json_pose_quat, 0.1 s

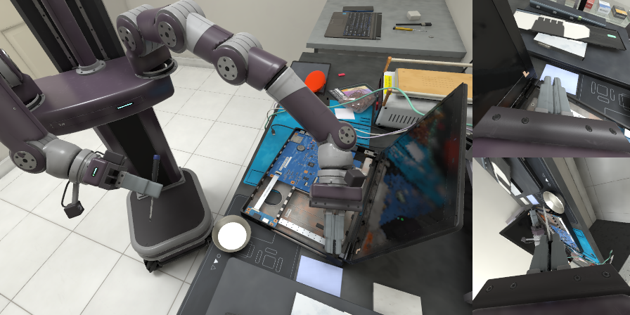R 457 96 893, 43 76 -49, -67 -9 -74, 9. L 681 387 794, 71 -46 -53, -54 -84 0, 4. Camera 810 177 1291, -66 19 -73, 38 92 -10
{"right": {"position": [0.457, 0.096, 0.893], "rotation": [0.506, -0.739, 0.446, 0.013], "gripper": 0.009}, "left": {"position": [0.681, 0.387, 0.794], "rotation": [0.135, 0.840, -0.249, 0.463], "gripper": 0.004}}

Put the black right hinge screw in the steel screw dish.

{"right": {"position": [0.457, 0.096, 0.892], "gripper": 0.000}, "left": {"position": [0.677, 0.385, 0.805], "gripper": 0.000}}
